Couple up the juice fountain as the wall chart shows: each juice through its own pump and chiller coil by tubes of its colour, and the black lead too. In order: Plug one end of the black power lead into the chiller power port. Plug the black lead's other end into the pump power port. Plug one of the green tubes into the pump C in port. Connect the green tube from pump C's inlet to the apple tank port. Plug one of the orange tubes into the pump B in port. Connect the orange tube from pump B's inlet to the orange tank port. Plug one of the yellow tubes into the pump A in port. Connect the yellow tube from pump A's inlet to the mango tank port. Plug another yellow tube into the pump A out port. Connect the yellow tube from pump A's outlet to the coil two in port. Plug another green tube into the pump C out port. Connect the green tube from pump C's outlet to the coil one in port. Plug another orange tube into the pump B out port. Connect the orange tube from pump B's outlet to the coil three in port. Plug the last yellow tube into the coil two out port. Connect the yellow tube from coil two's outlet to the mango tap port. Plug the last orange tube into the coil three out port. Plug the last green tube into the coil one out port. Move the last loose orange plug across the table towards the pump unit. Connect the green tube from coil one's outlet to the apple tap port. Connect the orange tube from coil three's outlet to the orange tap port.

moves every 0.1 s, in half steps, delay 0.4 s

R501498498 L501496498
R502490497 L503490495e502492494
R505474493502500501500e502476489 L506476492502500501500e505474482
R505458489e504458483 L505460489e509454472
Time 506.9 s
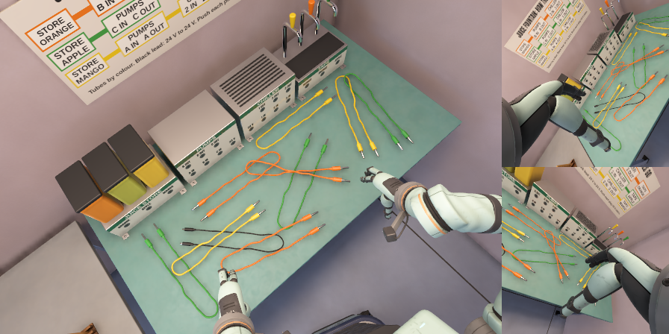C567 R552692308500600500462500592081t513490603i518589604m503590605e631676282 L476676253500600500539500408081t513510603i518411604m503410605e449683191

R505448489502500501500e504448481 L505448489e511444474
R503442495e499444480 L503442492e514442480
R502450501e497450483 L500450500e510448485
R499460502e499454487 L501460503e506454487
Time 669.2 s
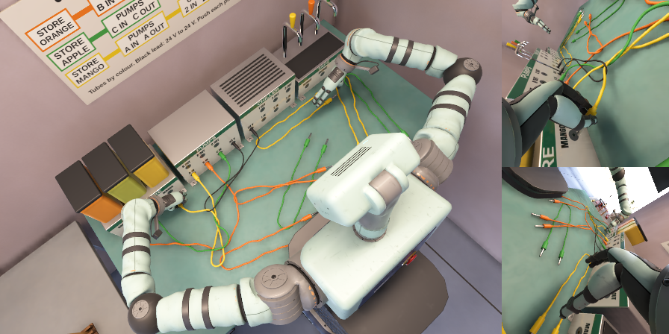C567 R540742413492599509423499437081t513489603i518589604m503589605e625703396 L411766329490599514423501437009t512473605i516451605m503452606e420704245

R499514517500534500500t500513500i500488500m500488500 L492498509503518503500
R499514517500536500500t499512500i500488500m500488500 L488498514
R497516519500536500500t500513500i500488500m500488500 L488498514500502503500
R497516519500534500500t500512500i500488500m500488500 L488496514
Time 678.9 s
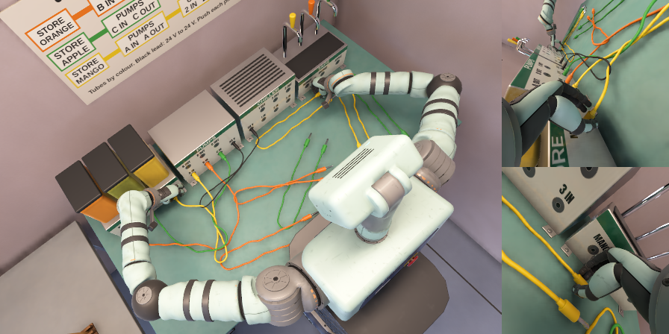C567 R537774438506599510439496579019t513523604i518555605m504554605e619719397 L407766336490599514422501437024t511479604i518443605m503443606e419707253

hold
Rm500513501
hold
L496502505
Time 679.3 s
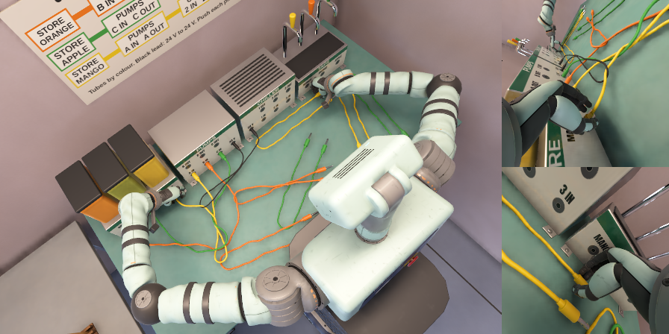C567 R536774438506599510439496579020t513523604i518555605m503554605e619719397 L409766334490599514422501437022t513478604i518444605m503443606e419706251

Rm501513501
hold
Rm501514501
hold
hold
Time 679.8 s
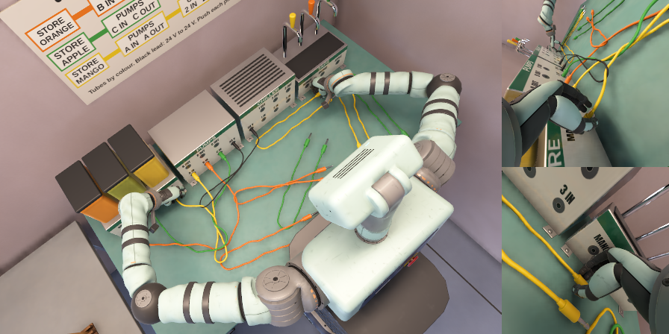C567 R536774438506599510439496579019t513523604i518555605m503554605e619719397 L408766334490599514422501437022t513477604i518444605m503443606e419707252

hold
Lt500496500i500505500m500506499
Rm501514501 L497498500
Lt500496500i500505500m500506500
L497500503t500496500i500505500m500505500
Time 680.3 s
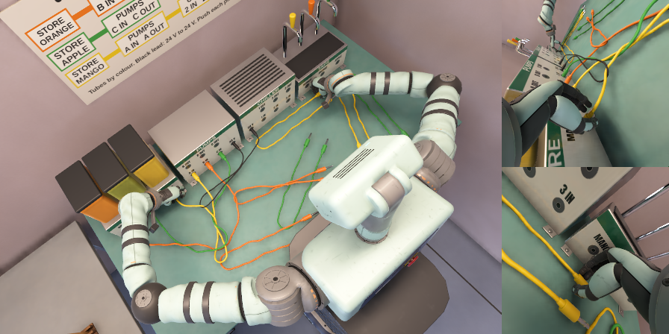C567 R537774438506599510439496579020t513523604i518555605m504555605e619719397 L408766334490599514422501437022t513477604i518444605m503443606e419707252

Rm500515501 Lt500496500i500505500m500505500
Lt500496500i500506500m500501500
Lt500501500i500506500
Li500506500
